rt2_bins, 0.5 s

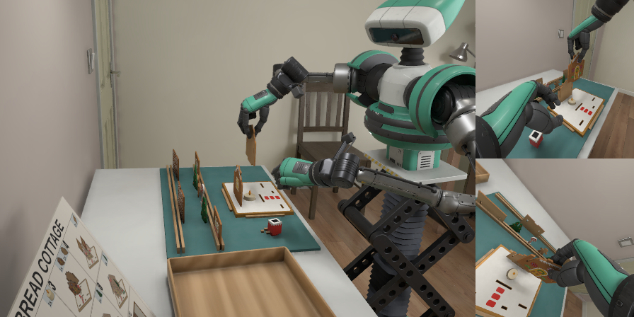R 488 -58 1048, 3 -21 -98, 100 2 3, 0, tips 15 39 124, 24 54 125, 6 54 125, -10 43 55, -22 42 51. L 423 133 967, -10 -69 -72, -85 44 -30, 19, tips 15 -30 124, 23 -64 126, 7 -64 125, -10 -40 66, -22 -39 60. Base. Camera 788 1154 1387, -20 -93 -32, -98 20 5

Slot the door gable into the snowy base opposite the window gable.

0 104 136 63 128 128 128 255 128 128 128 128 128 128 128 128 128 128 128 128 128 128 128 128 128 128 128 128 128 205 128 128 128 128 128 128 128 128 128 128 128 128 128 128 128 128 128 128
